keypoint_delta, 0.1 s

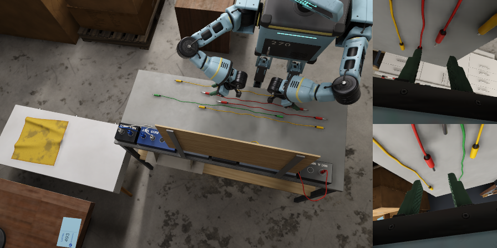R -7 1372 725, -66 73 16, -29 -6 -95, 44. L 440 1371 612, 66 74 -16, 19 5 98, 44. Base. Camera 1441, -11 93 35, 99 11 0

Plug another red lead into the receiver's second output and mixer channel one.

R510520499481479507487486505 L493520504520480497514488498 B500500500
